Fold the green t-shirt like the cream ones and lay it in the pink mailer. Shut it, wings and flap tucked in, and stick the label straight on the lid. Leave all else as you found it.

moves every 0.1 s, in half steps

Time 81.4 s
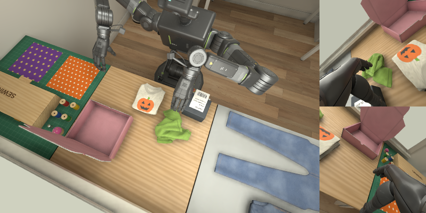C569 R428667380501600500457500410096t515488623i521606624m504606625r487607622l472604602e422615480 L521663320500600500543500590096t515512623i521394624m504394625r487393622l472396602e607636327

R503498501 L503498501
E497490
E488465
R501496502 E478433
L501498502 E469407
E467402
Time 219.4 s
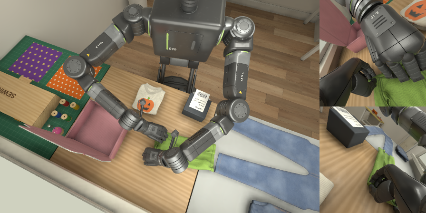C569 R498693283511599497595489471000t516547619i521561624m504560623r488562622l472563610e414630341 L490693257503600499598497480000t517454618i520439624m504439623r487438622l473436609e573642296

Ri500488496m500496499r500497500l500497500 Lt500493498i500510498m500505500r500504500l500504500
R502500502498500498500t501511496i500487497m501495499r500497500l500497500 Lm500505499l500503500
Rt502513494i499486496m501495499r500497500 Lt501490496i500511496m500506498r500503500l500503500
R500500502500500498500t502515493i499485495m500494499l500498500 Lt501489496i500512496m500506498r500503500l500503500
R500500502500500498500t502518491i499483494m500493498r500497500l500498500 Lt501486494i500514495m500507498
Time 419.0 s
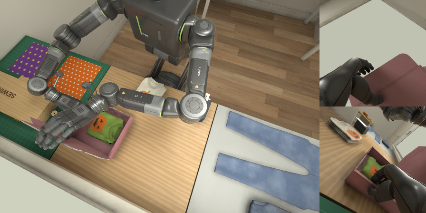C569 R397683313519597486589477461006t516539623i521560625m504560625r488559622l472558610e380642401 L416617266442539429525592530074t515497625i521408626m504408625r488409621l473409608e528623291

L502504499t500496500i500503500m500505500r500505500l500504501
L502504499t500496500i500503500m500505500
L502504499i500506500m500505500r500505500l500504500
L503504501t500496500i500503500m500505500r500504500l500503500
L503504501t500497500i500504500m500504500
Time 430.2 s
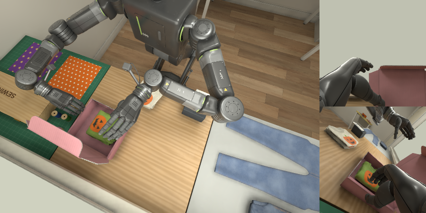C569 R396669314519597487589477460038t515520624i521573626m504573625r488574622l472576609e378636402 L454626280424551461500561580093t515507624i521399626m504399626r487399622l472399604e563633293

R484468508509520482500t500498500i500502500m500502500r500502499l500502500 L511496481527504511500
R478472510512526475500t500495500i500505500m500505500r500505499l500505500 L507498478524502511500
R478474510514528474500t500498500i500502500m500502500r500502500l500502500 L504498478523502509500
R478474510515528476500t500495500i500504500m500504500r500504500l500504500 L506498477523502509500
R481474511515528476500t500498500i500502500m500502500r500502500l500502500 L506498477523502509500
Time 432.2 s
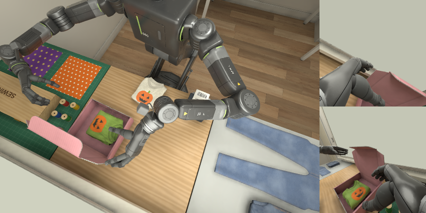C569 R378644320578559478490477403075t515502624i521592626m504592625r487592622l472594607e372634424 L458626260407537503499489599093t515507624i521399626m504399626r487399622l472399604e576629297

R490478478515528476500t500497500i499502500m500503500r500503500l500502499 L501500494512500504500
R489478476512528475500i500502500m500502500 L501498494511500505500
R490476478512528475500t500498500i500502500m500502500r500503500l500502499e495484503 L502498496511500505500
R492476477515528476500i500502500 L504498495511502505500
R493476478515528476500t500498500i500502500m500502500r500502500l499504498 L503498493511502505500
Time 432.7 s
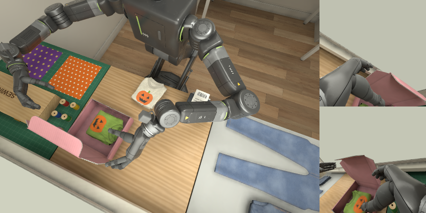C569 R375638313582545466465494407081t515499624i521595626m504595625r487596622l473594607e371631425 L458626259406533507500479598093t515507624i521399626m504399626r487399622l472399604e576629297

R492476477515528476500i500502500m500502500 L503498493511502505500
R490478478513528477500t500498500i500502500m500503500r500502500l499504498 L501500494512500504500
R490476478515530476500m500502500 L501500494512500504500
R491478479514530474500t500498500i500502500m500502500r500502500l499505498 L501498494511502505500
R491476479514528474500 L502498496511502505500
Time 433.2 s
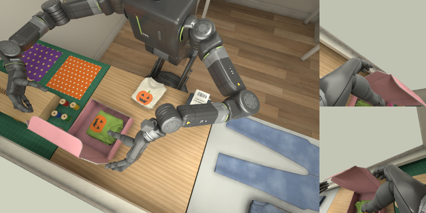C569 R372633307581533451444514418088t515496624i521598626m504598625r487599622l472596606e370626425 L457626257405529512503470595093t515507624i521399626m504399626r487399622l472399604e576630297

R493476478514528474500t500498500i500502500m500502500r500502500l500505498 L503498493511500505500
R492476477515528476500m500502500 L503500493512500504500
R494476477515528476500t500498500i500502500m500503500r500503500l500502499 L501498494512502504500
R492476477515528476500m500502500 L501498494511502505500
R494476480513526477500e501460490 L502498496511502505500
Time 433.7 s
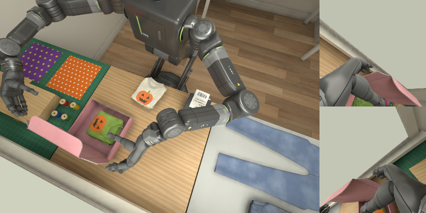C569 R370628300573524436433536436093t514493624i521601626m504601625r487602622l472600605e370619424 L458626255404524515505461592093t515507624i521399626m504399626r487399622l472399604e576630297

R494484487509518484500 L502498499508500504500
hold
hold
R501498502 L501498502
L501498502
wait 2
R506498501
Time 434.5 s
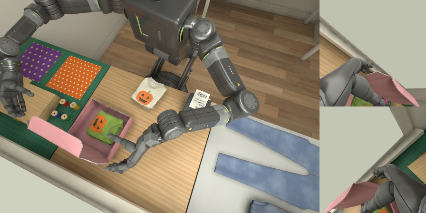C569 R369626299571522433431541441093t514493624i521601626m504601625r487602622l472600604e370615423 L458626255404522515505458591093t515507624i521399626m504399626r487399622l472399604e576630297

hold
hold
hold
hold
Lt518490502i501492497m500496500r500499500
Lt547463495i502479490m500483498r500491498l499498499
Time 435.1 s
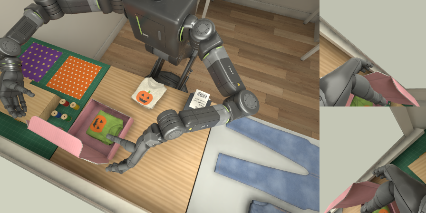C569 R370626299571522433431541441093t514493624i521601626m504601625r487602622l472600604e370615423 L458626255404522515505458591093t519506625i521397625m504398626r487398622l472399604e576630297

Lt558434478i504466479m500466491r498483495l496494496
Lt537417458i504468477m500458482r496467484l491484487
Lt497423454i503481484m501468481r496471483l490481484
Lt479451469m501483486r498481487l491482483
Lt483477485i501497496r499490491l495492491
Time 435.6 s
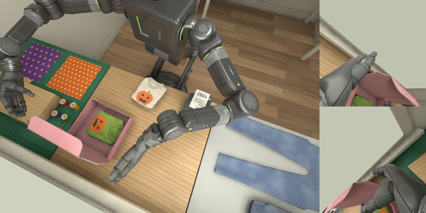C569 R370626299571522433431541441093t514493624i521601626m504601625r487602622l472600604e370615423 L458626255404522515505458591031t561400576i526359600m505349605r483361603l461378587e576630297

Lt491492495i501497496m500497496r499493493l498498496
Rt501500500
Rt518510502i501506498m500503500 Lt497499500
Rt546535496i502518492m500514498r500508498l499502499
Rt558564479i504534480m500533491r498521493l496509495
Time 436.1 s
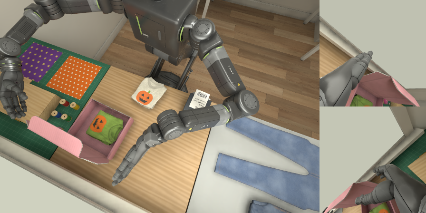C569 R370626299571522433431541441084t548512625i522613621m504610625r487607621l471602604e370615423 L458626255404522515505458591029t555396574i527357597m505347602r482355598l461380589e576630297

Rt538582460i504532477m500543481r497529487l492515489
Rt499578455m501531484r496529484l489521481
Ri502508491m501518487r497521484
Rt481522487i501505494m500508492r498512489l496508491
Rt490507497m500505495r499505494l499502496
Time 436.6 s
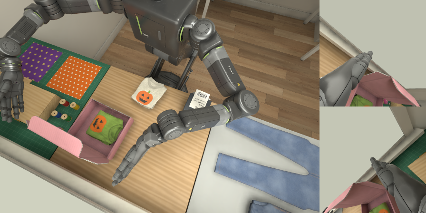C569 R370626299571522433431541441029t560601576i526638603m504652603r483641602l461622586e370615423 L458626255404522515505458591029t555396574i527357597m505347602r482355598l461380589e576630297

R504498499500502500500t494503499i501504495l499501498 L497498502
R516498484502504499500l499501499 L477500498502498499500
R531500467503508498500 L453502495503494498500
R541502453506508498500t500501499i500504496 L437504492505492497500e432500478
R543504452506510498500 L436504490507492496500
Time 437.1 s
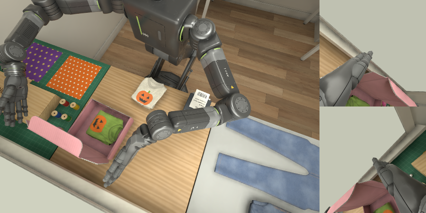C569 R375627292568523431429544445029t556603575i526640601m504654602r482642601l460623585e371613419 L449627254404523513501456590029t555396574i527357597m505347602r482355598l461380589e568631294

R544502454506510498500 L438502490507492496500
R543502457506510498500i500503496 L441502494505492497500
R535498470t501500500l500500499e511474466 L454500499
R525498483502502499500 L472500504
R517498493i501503496l501500500 L485498510
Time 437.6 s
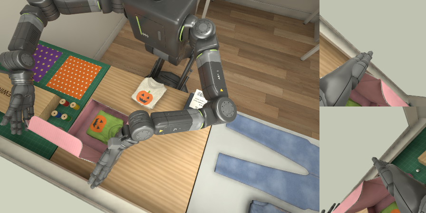C569 R383628284565525428427547450029t557603574i526642599m504654602r482642601l460623585e373607410 L437628252404525510497454588029t555396574i527357597m505347602r482355598l461380589e555630291

R518498495t499500500l500500501 L486496512
R517498493l500500501 L484496513
R518498495t499500500i500502498 L485498510
R517498501 L490498507
R516498506i500502497 L495498503
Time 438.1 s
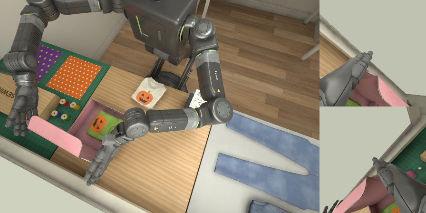C569 R387628283565525428427547450030t556604574i527644597m504654602r482642601l460623585e374606409 L434628254404525509497454588029t555396574i527357597m505347602r482355598l461380589e551631291

R518496509i500502497 Ll499497496
R518496509i500500499l500498502
R519496511i500499501 Ll499497496
R518498509l500498501 Ll500498496
R520498508r500500499l500499500 Ll500498496
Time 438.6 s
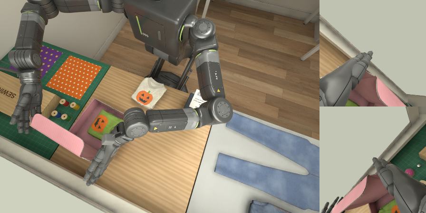C569 R390628285565525428427547451030t556604574i527644596m504654602r482643601l460623585e373604411 L434628254404525509497454589029t555396574i527357597m505347602r482355598l460378586e551631291

R520496508r500501498 Ll500498496
R520496508r500502497l501500500 Ll499499496
R522496507r500503496l500501499
R522498504r500503495
R519498504r500504495l500499501 Ll499500498
